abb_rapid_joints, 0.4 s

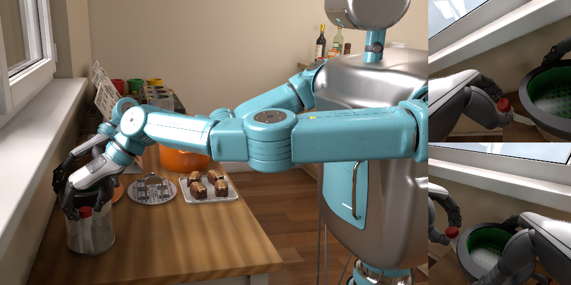R joints 69 11 -15 54 46 -67 11, 734 -152 866, -1 54 -84, 100 6 2, 96, tips 21 -22 118, 23 114 119, 4 113 121. L joints 95 -11 -84 34 45 -65 84, 725 -37 864, 12 -22 -97, -91 -42 -2, 34, tips 15 -23 125, 21 -72 126, 4 -72 125. Torso joints 203. Base. Camera 626 791 1269, -20 -93 -30, -98 21 2
T_ROB_R: MoveAbsJ [69.2,11.2,-14.8,54.1,46.0,-66.8,11.5], vmax, fine, tool0;
T_ROB_R: g_MoveTo 96.0;
T_ROB_R: Set_thumb [20.6,-21.7,117.9];
T_ROB_R: Set_index [22.6,113.7,118.9];
T_ROB_R: Set_middle [4.2,112.7,121.4];
T_ROB_L: MoveAbsJ [94.7,-11.3,-83.7,34.5,44.5,-65.1,83.6], vmax, fine, tool0;
T_ROB_L: g_MoveTo 34.2;
T_ROB_L: Set_thumb [15.4,-22.8,124.6];
T_ROB_L: Set_index [21.4,-72.3,125.7];
T_ROB_L: Set_middle [4.4,-71.6,125.4];
Set_torso [203.2];
Set_base [0.0,0.0,0.0];

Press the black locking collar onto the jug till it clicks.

T_ROB_R: MoveAbsJ [68.8,10.9,-15.0,53.0,45.7,-66.1,11.1], vmax, fine, tool0;
T_ROB_R: Set_thumb [15.7,6.3,124.9];
T_ROB_R: Set_index [20.3,93.2,124.4];
T_ROB_R: Set_middle [3.9,101.2,123.6];
T_ROB_L: MoveAbsJ [95.8,-11.5,-83.0,34.4,44.9,-66.0,82.8], vmax, fine, tool0;
T_ROB_L: g_MoveTo 35.1;
T_ROB_L: Set_thumb [15.5,-22.0,124.6];
T_ROB_L: Set_index [21.4,-71.7,125.7];
T_ROB_L: Set_middle [4.6,-72.6,125.4];
Set_base [0.0,-0.2,0.0];
